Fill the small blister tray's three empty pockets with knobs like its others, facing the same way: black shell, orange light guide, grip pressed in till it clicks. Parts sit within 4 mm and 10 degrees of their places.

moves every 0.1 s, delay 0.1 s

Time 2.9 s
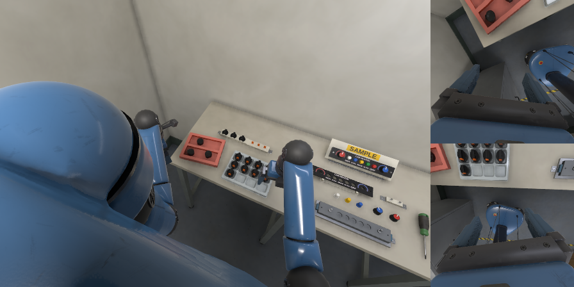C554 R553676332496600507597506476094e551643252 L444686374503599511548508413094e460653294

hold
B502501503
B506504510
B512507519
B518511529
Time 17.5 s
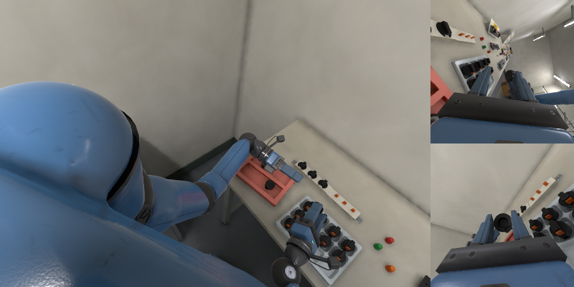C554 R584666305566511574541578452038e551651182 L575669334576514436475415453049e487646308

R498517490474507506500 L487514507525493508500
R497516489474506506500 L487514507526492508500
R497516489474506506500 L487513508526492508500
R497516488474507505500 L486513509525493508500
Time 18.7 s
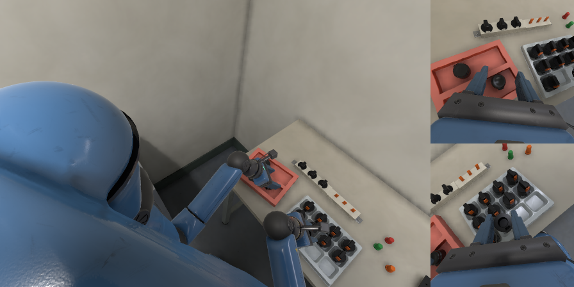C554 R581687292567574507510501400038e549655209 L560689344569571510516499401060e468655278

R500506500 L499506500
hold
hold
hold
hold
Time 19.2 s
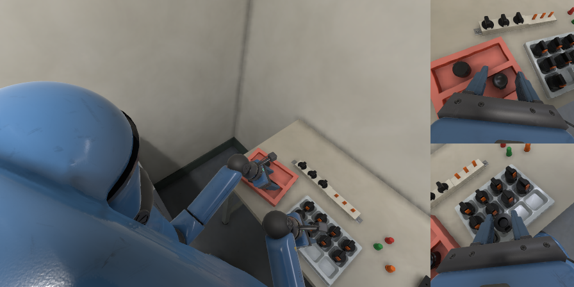C554 R581690292567574506509500400038e549655210 L559691344569572511516500401060e467655277

hold
L501499499
hold
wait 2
R500504500 L500503500500500500489
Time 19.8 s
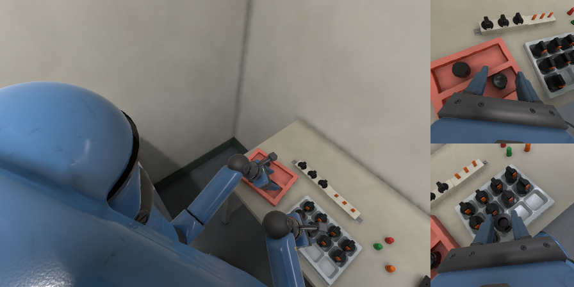C554 R581690292567574506509500400038e549655210 L560691344569572511516500401060e467655277

R500510500 L500507500
R500516500 L501510500
R499519500 L501512499
R499517500 L501510500
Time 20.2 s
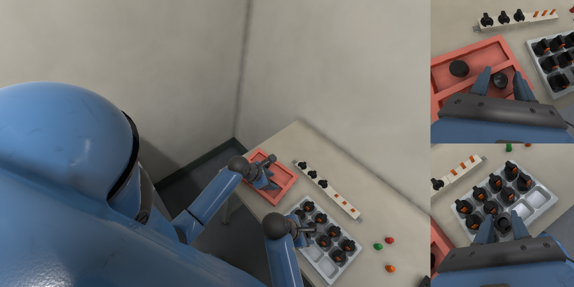C554 R581695292567574506509500400038e549655209 L560695344569572511516500401049e467655277

R500513500 L500507500
R500508500 L500504500
R500505499
hold
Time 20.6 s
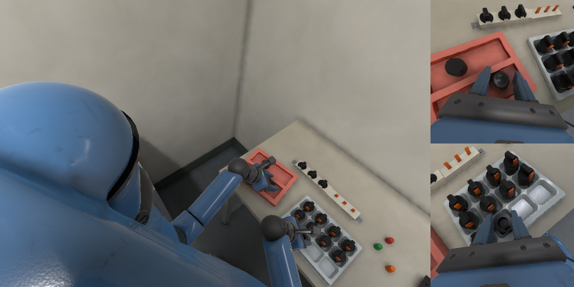C554 R581700292567574506509500400038e549655209 L560698344569572511516500401049e467655277

hold
R500500500499500500510 L500500500500500500485
hold
hold
hold
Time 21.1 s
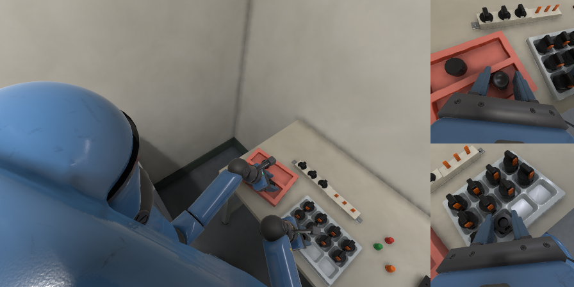C554 R581700292567574506509500400038e549655209 L560698344569572511516500401049e467655277

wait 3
L500500500500500500495
hold
hold
R500493500 L499493500
R500486500501500501500 L500484499499499499500
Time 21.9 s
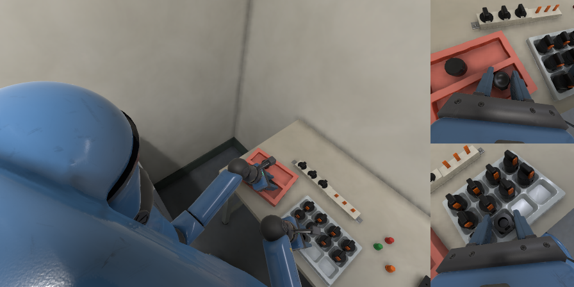C554 R581700292567574506509499400048e549655209 L560698344569572511516500401038e467655278

R499482501508499505500 L501476495492498496500
R499482502515498510500 L502471489484496492500
R498484502519497513500 L503472483479495489500
R498485502522497515504 L504478478477494487500
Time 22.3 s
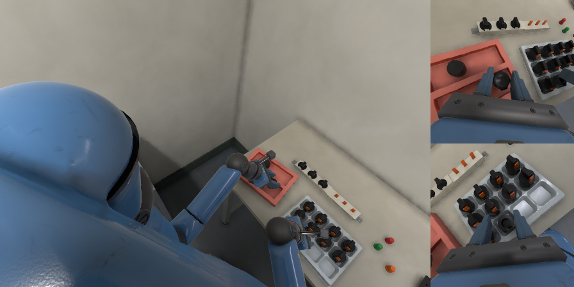C554 R580693293561578516510512401048e549655204 L560688342573568505519487403038e467655277

R498487501523497516500 L504484477476494486500
R498487501523496515500 L503488476476494486500
R498487501523496515500 L503490477476494487500
R498487501523497515500 L503490478476494487500
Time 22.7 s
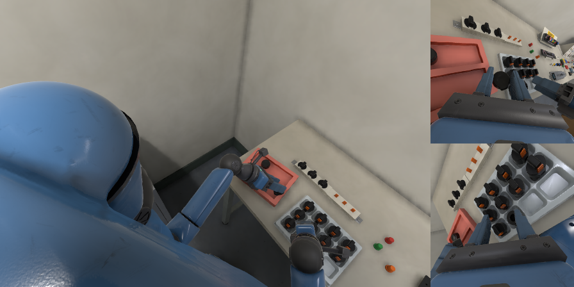C554 R579687294540579545508546412052e547653188 L562680332585551490521449417038e464655274

R498487500522497515500 L503489478476495487500
R498487499522496516500 L503489478476494487500
R499487498522497515500 L502490480477494487500
R499486498522497514500 L502490480478495487500
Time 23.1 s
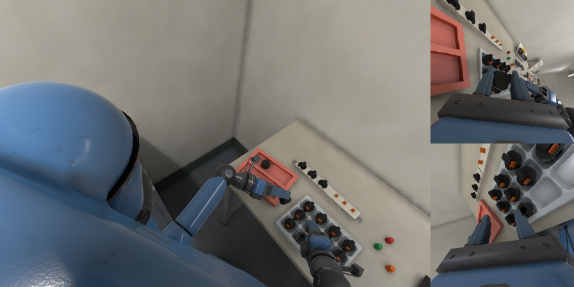C554 R579682294520566572498574433052e536649178 L563676322594529484515419443038e459654268

R499485497521497514500 L502490479479495488500
R500484497521497514500 L502490478479495488500
R498483499520497513500 L504490478480495489500
R495484502518497512500 L508491477482495490500
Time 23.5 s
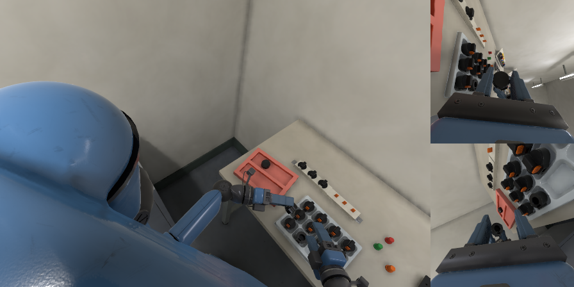C554 R579675292505542590482590459052e524646179 L564671313599505486501403474038e454653263

R492488507513498509500 L510495479487497493500
R489493511506499504500 L511498482494499497500
R489497511 L510499487
R492499508 L507500492
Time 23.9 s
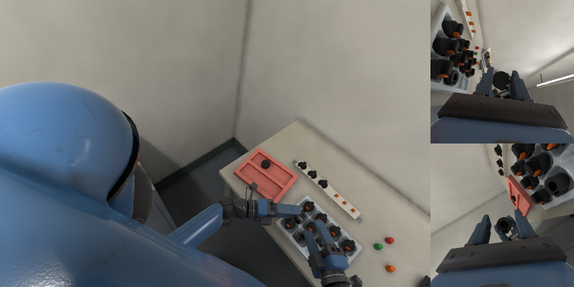C554 R576670295499525597471593476052e523646179 L568669304599493491492401493038e448652263

R496499504 L503500496
L501499499
hold
R500500500
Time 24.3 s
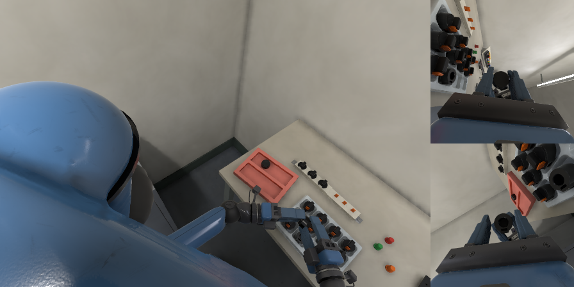C554 R574670297498525597472593476052e525646178 L570669301599493491492401493038e448652264

hold
hold
R500500500500500500482
hold
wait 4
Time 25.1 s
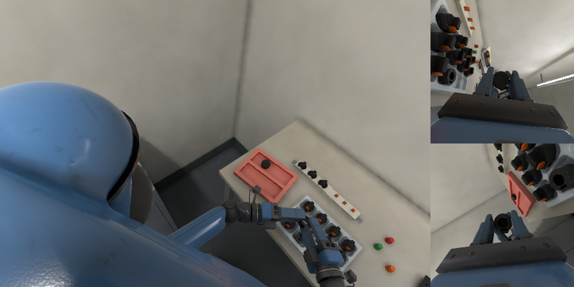C554 R574670297498525597472593476039e525646178 L570669301599493491492401493038e448652264

L500500500500500500511
R500500500500500500494
hold
hold
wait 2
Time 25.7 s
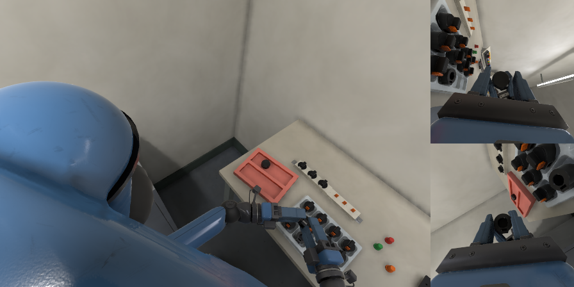C554 R574670297498525597472593476038e525646178 L570669301599493491492401493049e448652264

R501499499 L499500501
R505500494 L494500507
R510501488499500498500 L490500515502500501500
R511504487493498491500 L488503529509501505500
R511507488486497484500 L489507540517503511500
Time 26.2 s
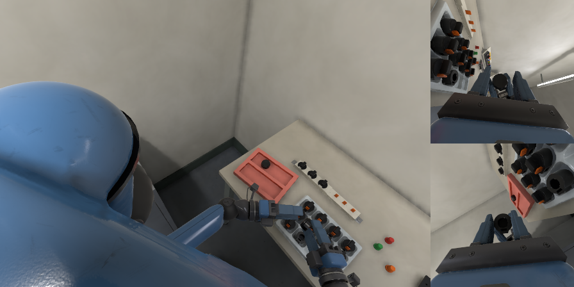C554 R576670294499525597473593475038e522646180 L568669305599494491493401492049e449652262

R510510490482496481500 L492510544522503515500
R510510492481496479500 L495511543524503516511
R509510492481496478500 L496511540524503516500
R508510492481496478500 L496510537525503516500
